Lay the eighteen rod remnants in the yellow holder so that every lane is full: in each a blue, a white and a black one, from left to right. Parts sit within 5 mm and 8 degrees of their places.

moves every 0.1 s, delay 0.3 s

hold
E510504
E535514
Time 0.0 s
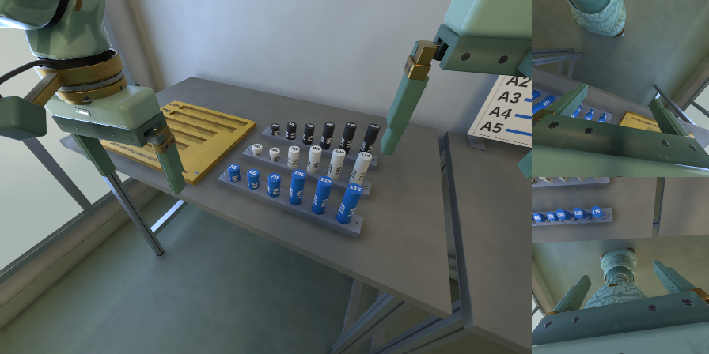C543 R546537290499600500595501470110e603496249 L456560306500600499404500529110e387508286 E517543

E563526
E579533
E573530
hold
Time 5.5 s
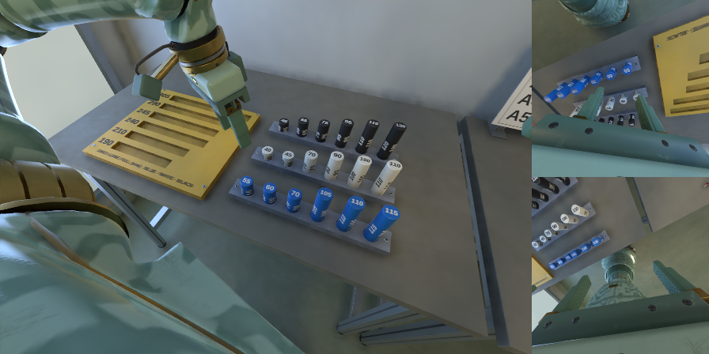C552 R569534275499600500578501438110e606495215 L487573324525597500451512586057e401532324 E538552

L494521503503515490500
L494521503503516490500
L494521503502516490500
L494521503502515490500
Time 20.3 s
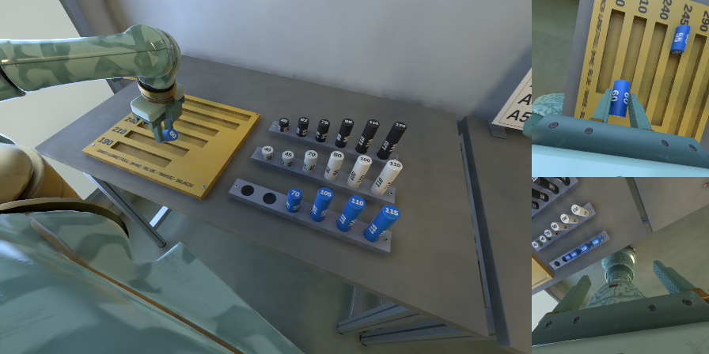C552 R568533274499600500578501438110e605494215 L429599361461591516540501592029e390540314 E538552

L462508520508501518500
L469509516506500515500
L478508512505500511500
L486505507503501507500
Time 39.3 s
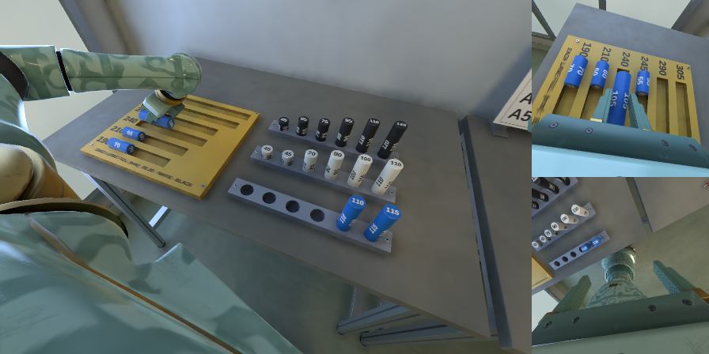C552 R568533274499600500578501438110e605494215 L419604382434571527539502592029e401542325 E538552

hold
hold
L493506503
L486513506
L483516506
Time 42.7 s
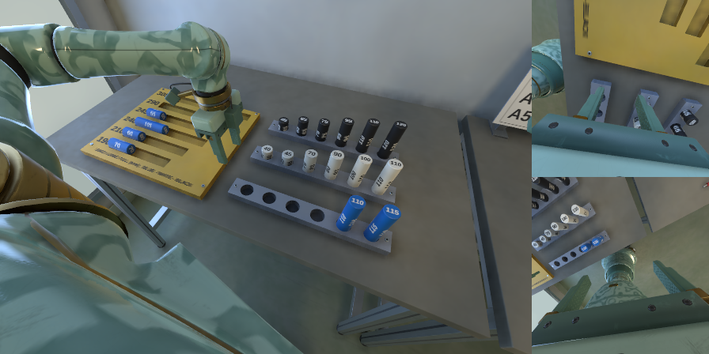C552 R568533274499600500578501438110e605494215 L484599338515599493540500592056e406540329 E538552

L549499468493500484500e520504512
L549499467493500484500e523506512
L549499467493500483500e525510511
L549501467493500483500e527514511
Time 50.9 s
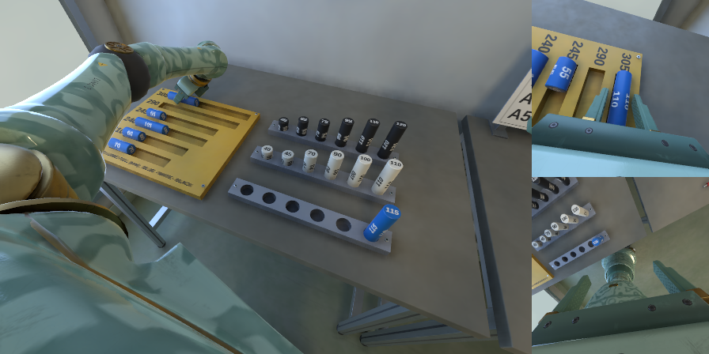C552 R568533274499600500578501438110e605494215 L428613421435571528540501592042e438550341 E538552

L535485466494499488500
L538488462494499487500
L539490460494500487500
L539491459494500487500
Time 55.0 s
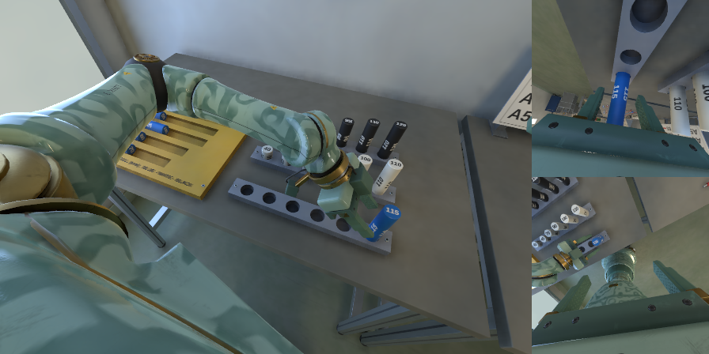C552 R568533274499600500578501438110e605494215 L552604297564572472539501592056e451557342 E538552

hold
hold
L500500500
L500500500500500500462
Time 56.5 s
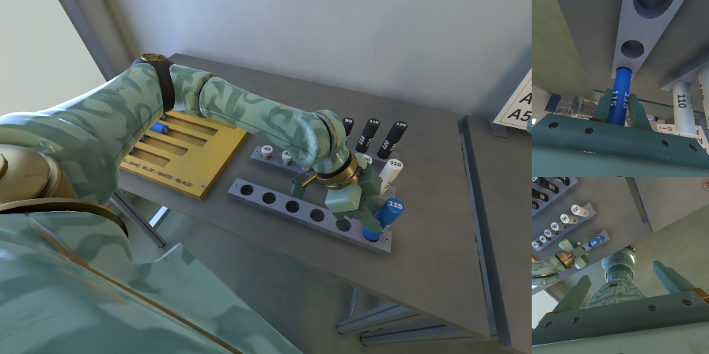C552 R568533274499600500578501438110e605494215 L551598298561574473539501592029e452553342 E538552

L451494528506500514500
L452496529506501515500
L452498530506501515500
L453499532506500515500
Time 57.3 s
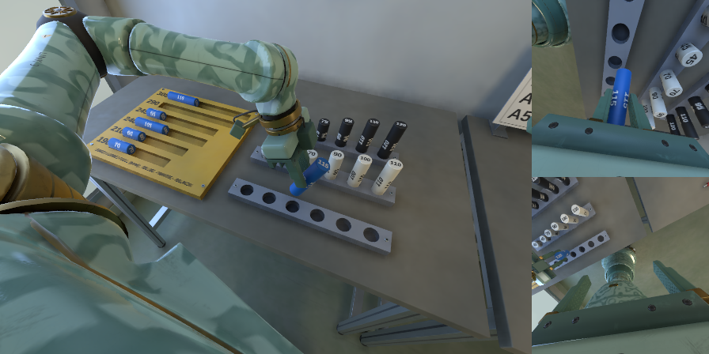C552 R568533274499600500578501438110e605494215 L515594321531594486539501592029e427538339 E538552

L456502536506500515500
L456502537506500515500
L457502538507500515500
L458502537507500515500
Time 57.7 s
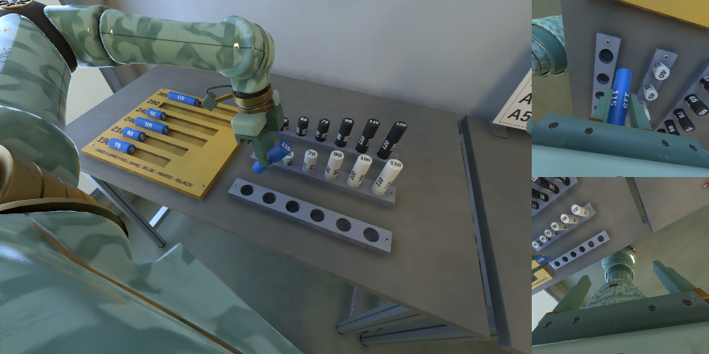C552 R568533274499600500578501438110e605494215 L497595335511599494540502592029e419536336 E538552

L458503538506500515500
L458504539506500515500
L459504540507500514500
L460504540507500514500
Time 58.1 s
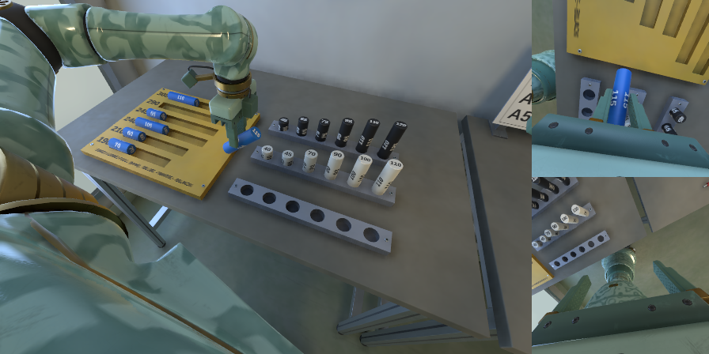C552 R568533274499600500578501438110e605494215 L477596353488599503539502592029e414536334 E538552

L461505540507500515500
L462505541507500515500
L463505541507500515500
L463506542506501515500e507501504
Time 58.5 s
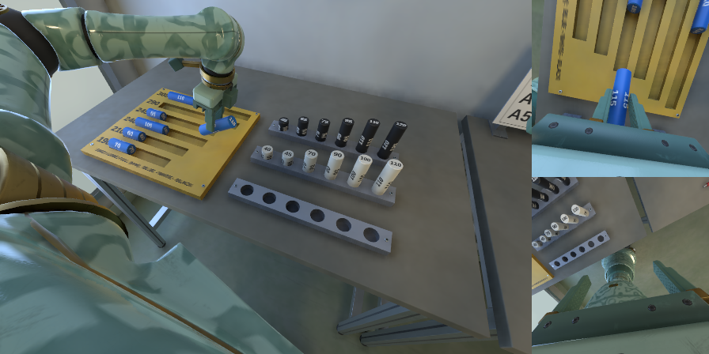C552 R568533274499600500578501438110e605494215 L463598368471595511539502592029e413537333 E538552

L463506542506501515500
L464506543507500514500
L464508542507500514500
L466509540507501514500
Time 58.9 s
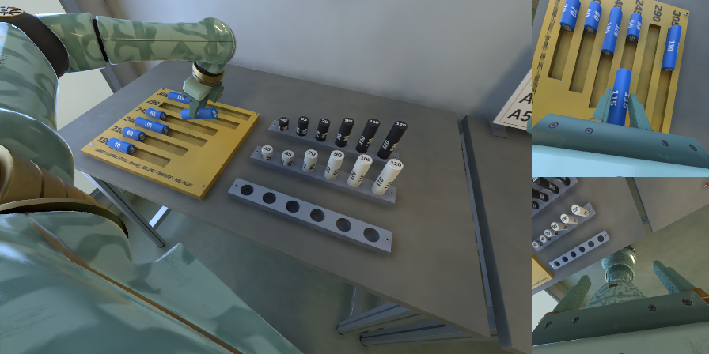C552 R568533274499600500578501438110e605494215 L446600387450585519539502592029e416538335 E538552

L472508533506501512500
L478506524505501509500
L486504513503501505500
L493502506502501503500
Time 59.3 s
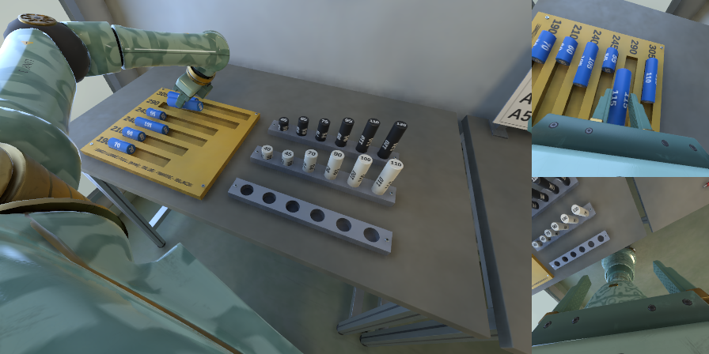C552 R568533274499600500578501438110e605494215 L435604401438574525539502592029e421541337 E538552

L497501502
L499500500
hold
hold
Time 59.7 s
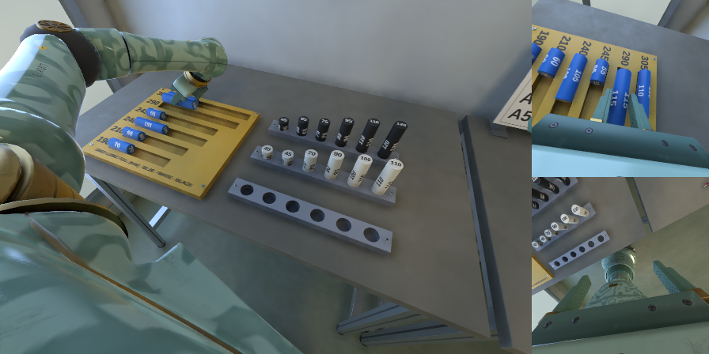C552 R568533274499600500578501438110e605494215 L431605405434570527540501592029e423543338 E538552

hold
L492505503
L485511506
L483515507
L485514506
L490511504
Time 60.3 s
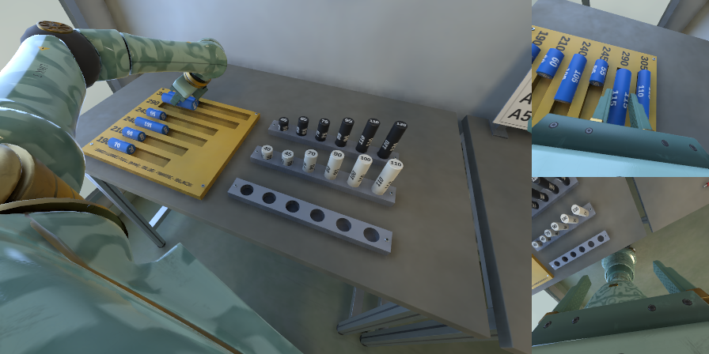C552 R568533274499600500578501438110e605494215 L428607406434570527539501592029e422544338 E538552

L494508502501500500513
hold
hold
hold
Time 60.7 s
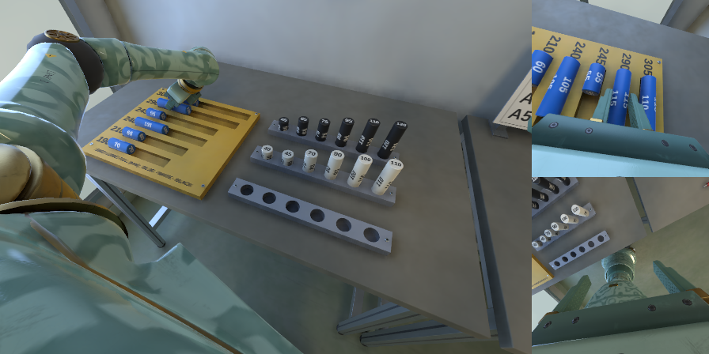C552 R568533274499600500578501438110e605494215 L423613408434570527539501592029e423546337 E538552

hold
hold
L501489499498500496500
L504479498496500491514
L512477492495500487500
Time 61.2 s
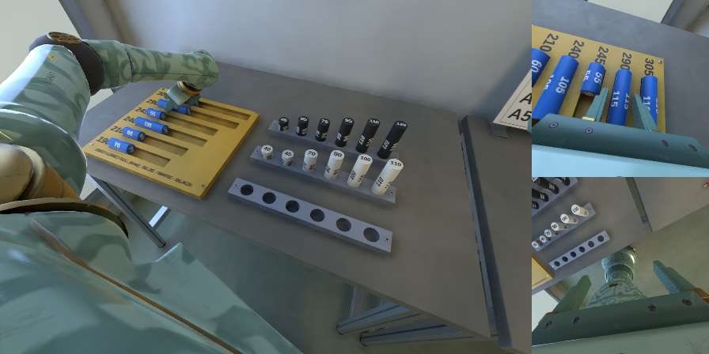C552 R568533274499600500578501438110e605494215 L423613408434570528539501592042e423546338 E538552

L521483485494500485500
L527488480493500484500e489489495
L531492478492500482500
L532495476492500482500
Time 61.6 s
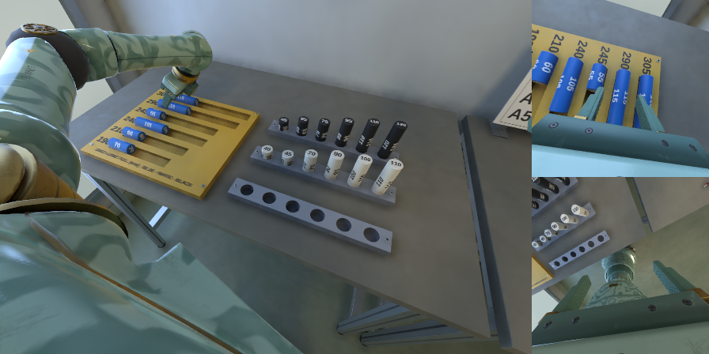C552 R568533274499600500578501438110e605494215 L428605405447581523540500592056e417542335 E538552

L532496475492499482500
L532497475491499482500
L533498476491500481500
L533499476492500481500
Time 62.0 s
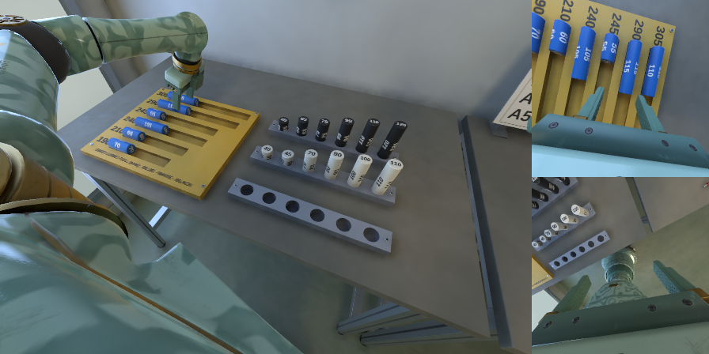C552 R568533274499600500578501438110e605494215 L441603396469594513540500592056e413540333 E538552

L533499475492500481500
L533499474492500482500
L533499475492500482500
L533500475491499481500
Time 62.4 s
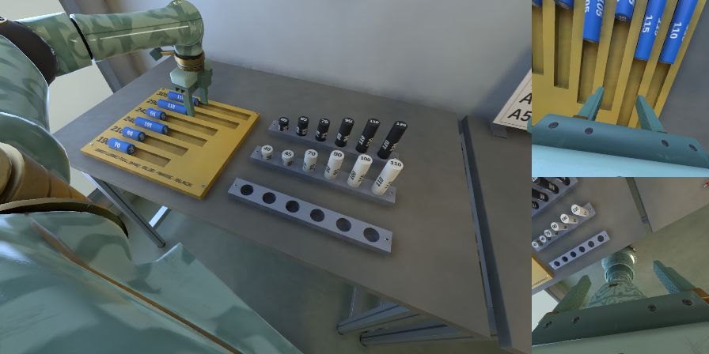C552 R568533274499600500578501438110e605494215 L454602386495600502540500592056e409540331 E538552

L533500475491499481500
L534501475492500481500
L534501475492500481500
L533501474492500482500
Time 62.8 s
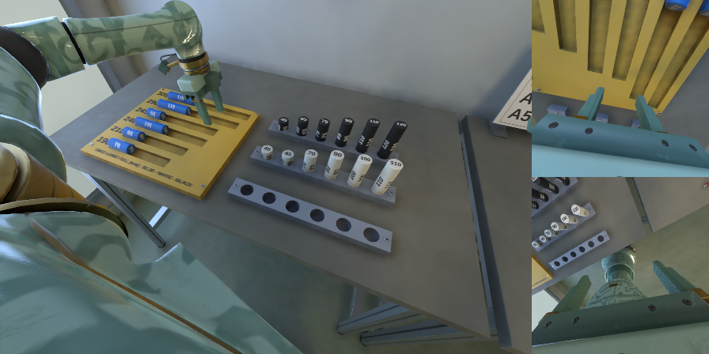C552 R568533274499600500578501438110e605494215 L468602376520597490539501592056e407541329 E538552

L534502474492500482500e497501498
L534504475492500481500
L533505477492500482500
L527506481493500485500
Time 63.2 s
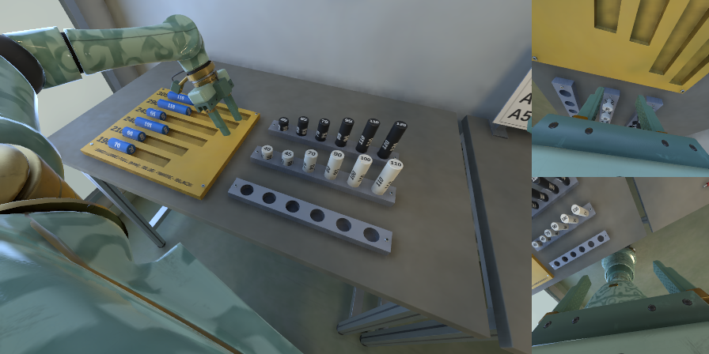C552 R568533274499600500578501438110e605494215 L482603365544588480540501592056e405542328 E538552

L520506487495499489500
L512505492497499493500
L506503496499500496500
L503501498
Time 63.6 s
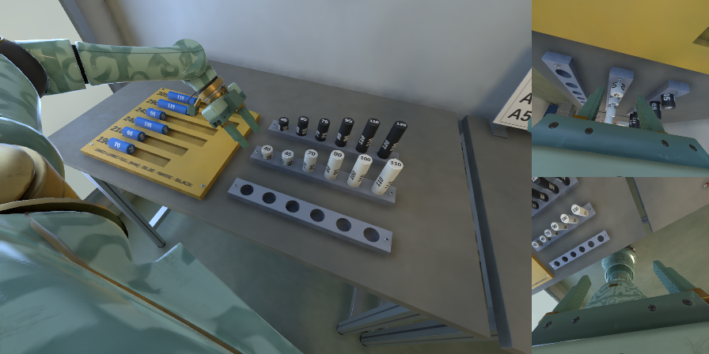C552 R568533274499600500578501438110e605494215 L494605357561574473540501592056e406544328 E538552

hold
hold
hold
hold
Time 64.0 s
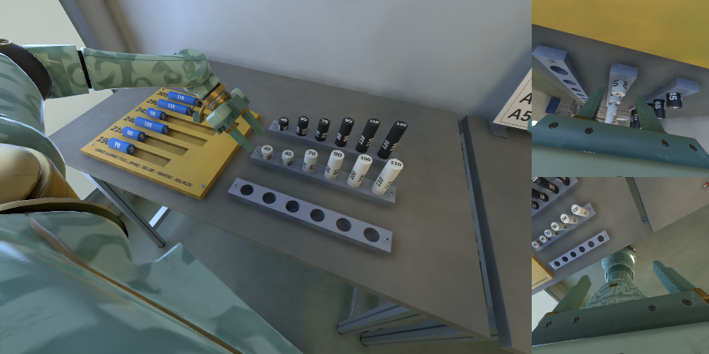C552 R568533274499600500578501438110e605494215 L495606356564572472540500592056e406545329 E538552

L504506497499500500500
L509511494
L511513494
L510511495500500499482
L506508496
L503504498500500500500
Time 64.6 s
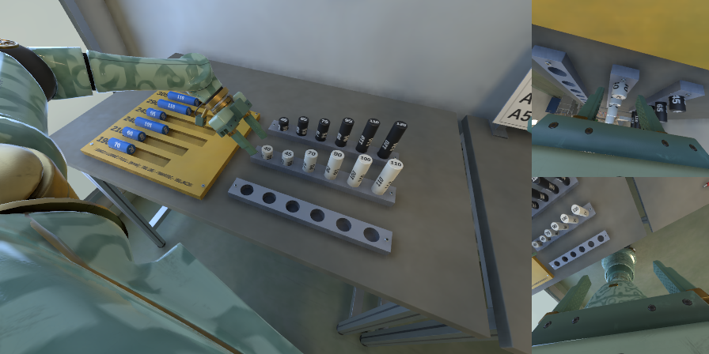C552 R568533274499600500578501438110e605494215 L498609355564571471540501592056e408546330 E538552

hold
L501500499
hold
L500500499500500500462
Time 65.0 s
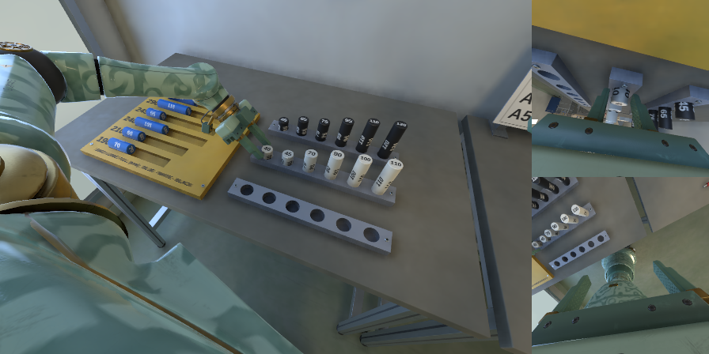C552 R568533274499600500578501438110e605494215 L500612354564571471540502592038e410547331 E538552

hold
hold
hold
hold
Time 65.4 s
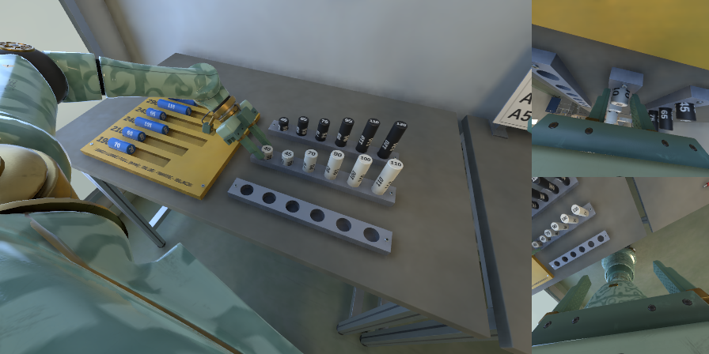C552 R568533274499600500578501438110e605494215 L500612354564571471540502592029e410547331 E538552

hold
L500487500
L498476500500500501500
L492475501502500505500
L484483503504500509500
L476489505506500514500
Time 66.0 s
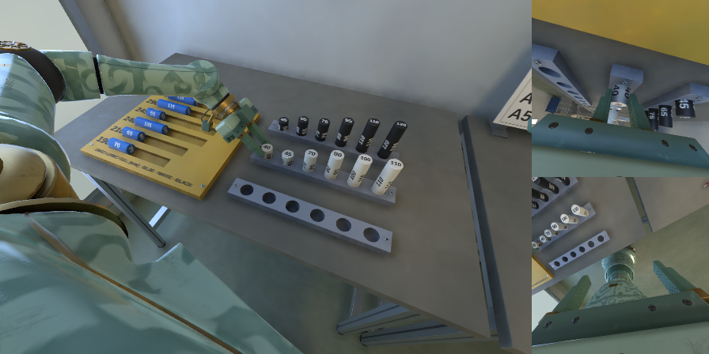C552 R568533274499600500578501438110e605494215 L500607354564572471540502592029e408546330 E538552

L469492505507500517500
L466495505507501518500
L466497505507501518500
L466498506507500518500
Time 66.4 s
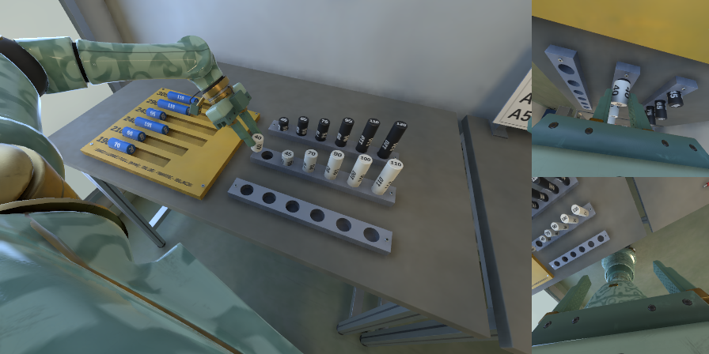C552 R568533274499600500578501438110e605494215 L491602355550584478539501592029e405542328 E538552

L466499505508500518500
L466499505508500518500
L466500504507501518500
L466500504507501518500
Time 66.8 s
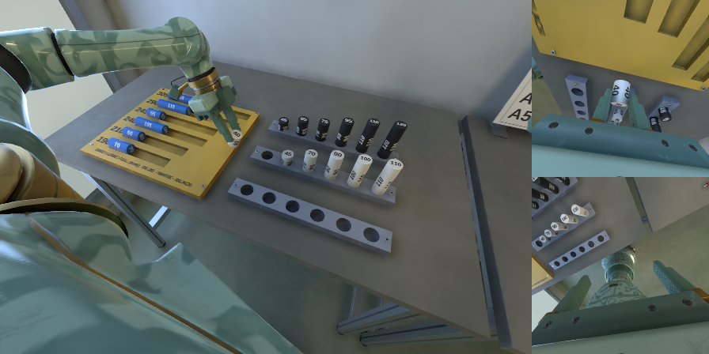C552 R568533274499600500578501438110e605494215 L476601358527595487539501592029e402541325 E538552

L466501504507500518500
L466501504507500518500
L466501504507500518500
L466501504507500519500
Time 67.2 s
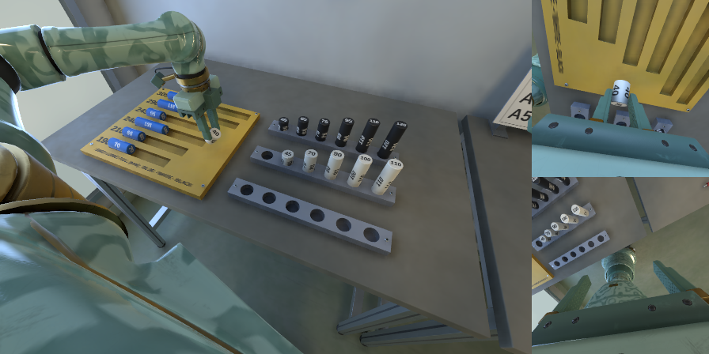C552 R568533274499600500578501438110e605494215 L462601360502600498539501592029e400540324 E538552

L466502504508501519500
L466502504508501518500
L467502504507500518500
L467503504507500518500
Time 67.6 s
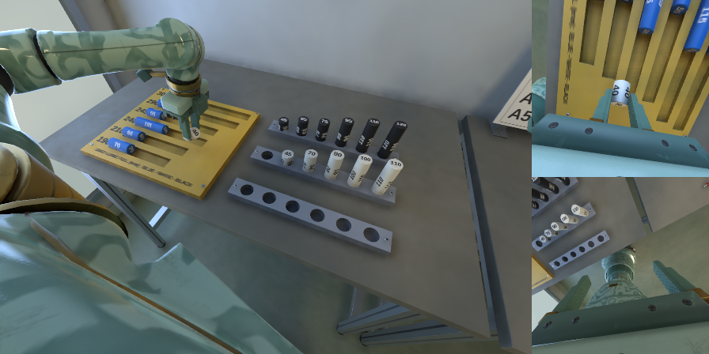C552 R568533274499600500578501438110e605494215 L448602362476597509539501592029e398541322 E538552

L467504504507500518500
L468504504507500518500
L469505504507500518500
L475505504506501515500
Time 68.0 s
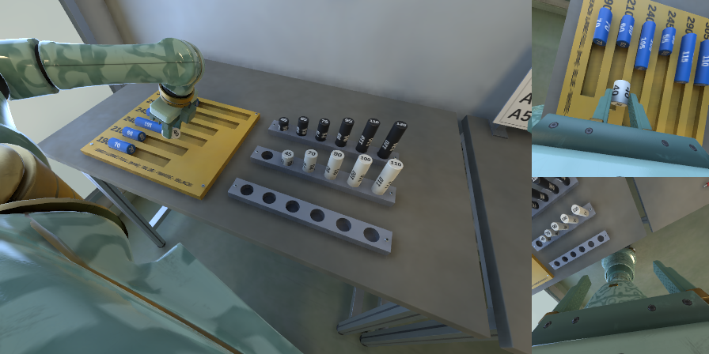C552 R568533274499600500578501438110e605494215 L434603364453586519539501592029e397542321 E538552

L482505503505501511500
L490503502503500506500
L495502501501500503500
hold
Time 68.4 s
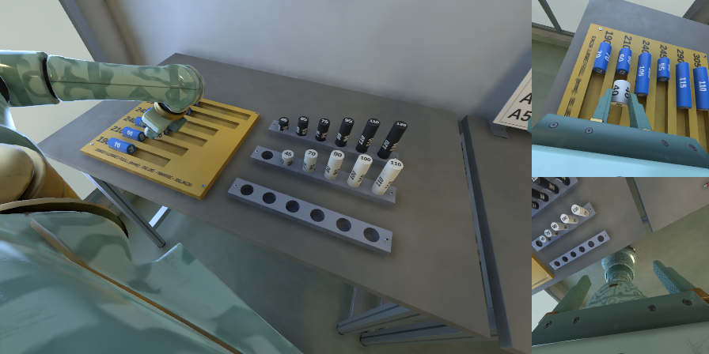C552 R568533274499600500578501438110e605494215 L423605366436572527540501592029e397543321 E538552

hold
hold
hold
hold
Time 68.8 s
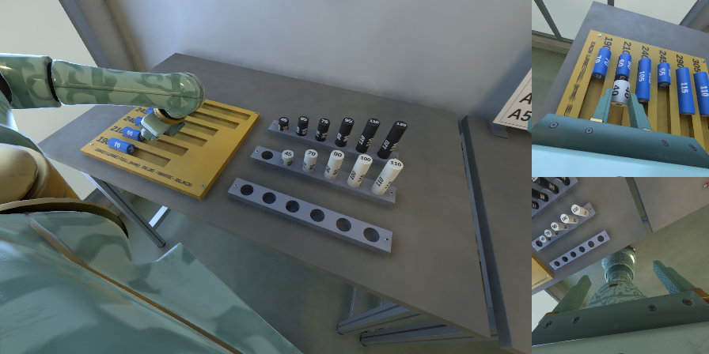C552 R568533274499600500578501438110e605494215 L423606366435571527540502592029e397543321 E538552

L493505502501500500500
L486510505
L484513506501500500500
L487513505
L491511503
L495507501501500500513
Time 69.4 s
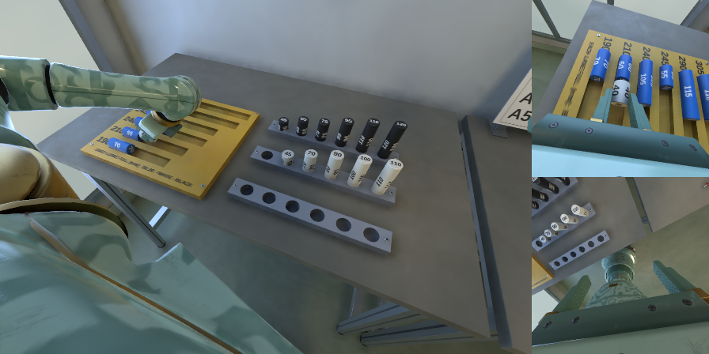C552 R568533274499600500578501438110e605494215 L418609368434570527539501592029e396543320 E538552

L498503500
hold
hold
hold
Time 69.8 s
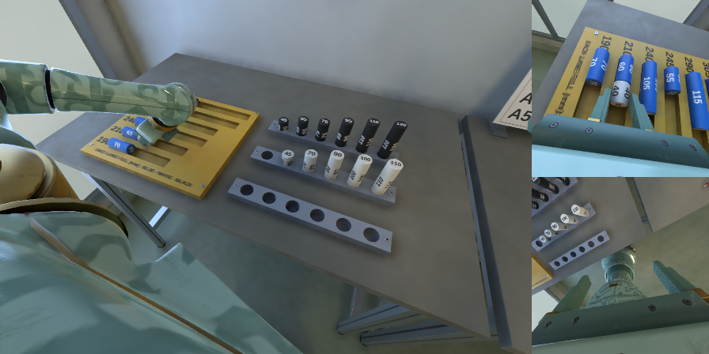C552 R568533274499600500578501438110e605494215 L416613369434570528539500592042e396544320 E538552

hold
L501489499498500496500
L504479498496500491514
L515477496495500487500
L527483493494500485500
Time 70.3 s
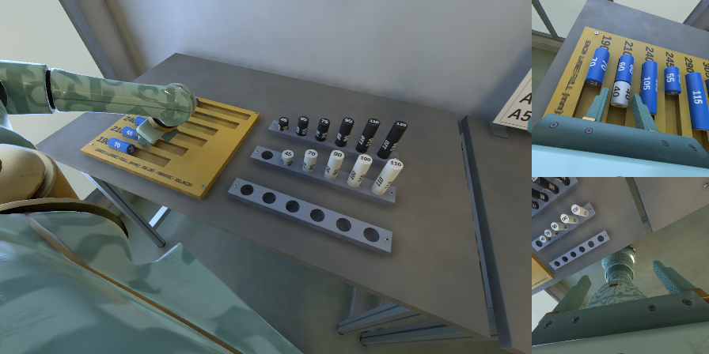C552 R568533274499600500578501438110e605494215 L416612369436571527539500592042e395543319 E538552

L535489493493500484500
L539493492492500483500
L541495492492500482500
L542496492492500482500
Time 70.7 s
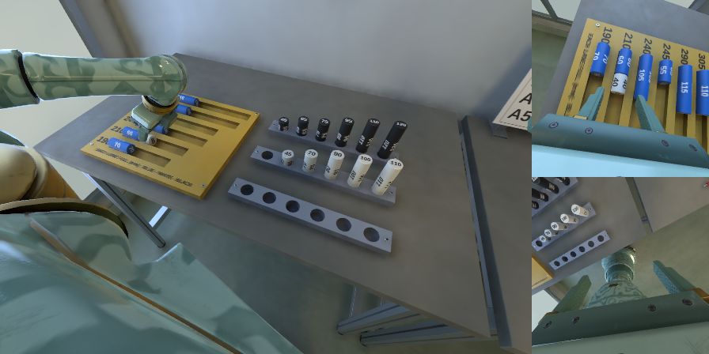C552 R568533274499600500578501438110e605494215 L426604367452585521540500592056e393542317 E538552

L543497492492500482500
L543498492492500482500
L542498492492500481500
L543498492493500481500
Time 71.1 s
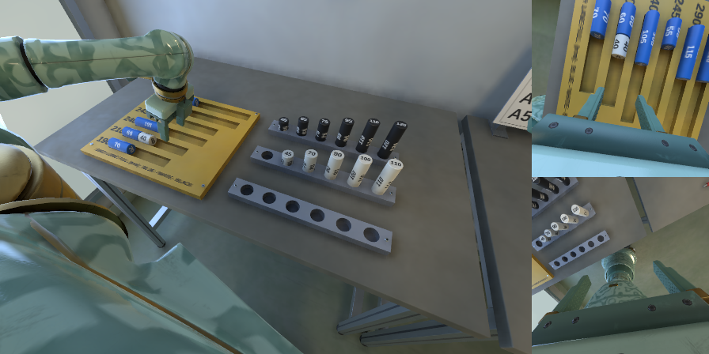C552 R568533274499600500578501438110e605494215 L443602363475596510540501592056e396541320 E538552

L542499492493500481500
L543500492492500482500
L543500492492500482500
L543500492492500481500
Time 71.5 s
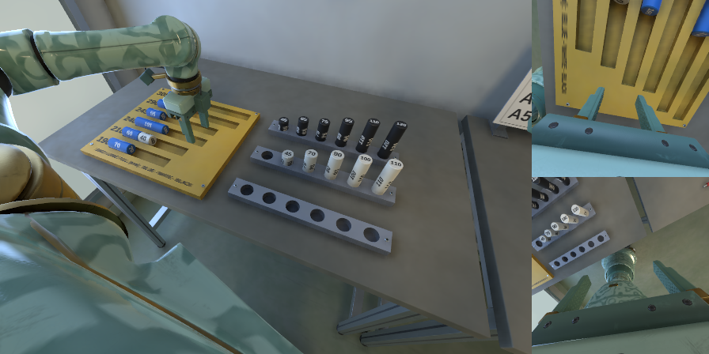C552 R568533274499600500578501438110e605494215 L461602360501600499540500592056e399541323 E538552

L543501491493500481500e508500507
L543501491493500481500
L543501492492500482500
L543503492492500482500
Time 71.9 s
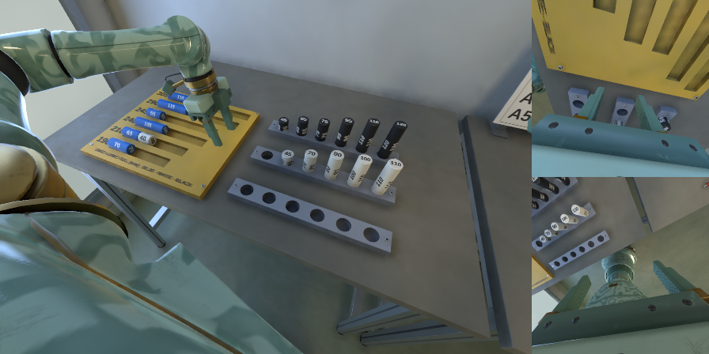C552 R568533274499600500578501438110e605494215 L479602357527596488540501592056e403542326 E538552

L543504491492500481500
L541505491493499482500
L534506492494499485500
L524507493496500489500
